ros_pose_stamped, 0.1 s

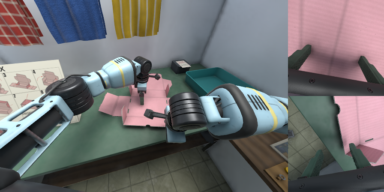R 426 -63 842, 28 2 -96, 96 9 28, 60. L 659 75 795, 0 0 -100, -100 -8 0, 110. Base. Head 7 44. Camera 222 11 1221, 71 9 -69, 13 -99 0
right_pose: {position: {x: 0.4257, y: -0.0625, z: 0.8418}, orientation: {x: 0.668, y: 0.730, z: 0.103, w: 0.097}}
right_gripper: {position: 0.0602}
left_pose: {position: {x: 0.6586, y: 0.0750, z: 0.7948}, orientation: {x: 0.734, y: -0.680, z: 0.002, w: 0.001}}
left_gripper: {position: 0.1099}
base: {forward: 0.0000, left: 0.0000, turn_left: 0.000}
head: {pan: 0.129, tilt: 0.768}

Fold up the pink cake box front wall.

right_pose: {position: {x: 0.4454, y: -0.0310, z: 0.8332}, orientation: {x: 0.669, y: 0.729, z: 0.107, w: 0.094}}
right_gripper: {position: 0.0677}
left_pose: {position: {x: 0.6585, y: 0.0750, z: 0.7829}, orientation: {x: 0.734, y: -0.680, z: 0.004, w: -0.001}}
left_gripper: {position: 0.1100}
base: {forward: -0.0001, left: 0.0000, turn_left: 0.000}
